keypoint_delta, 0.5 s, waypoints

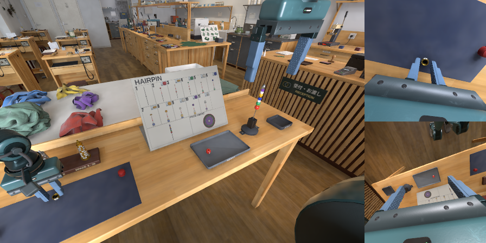R 195 105 329, 0 100 0, -93 0 -36, 110. L -397 453 249, -1 100 0, -87 0 -50, 27. Base. Camera 476, 0 59 81, 100 0 0

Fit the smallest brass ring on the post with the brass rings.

R500500499 L499508502501499498502499497 B500500500
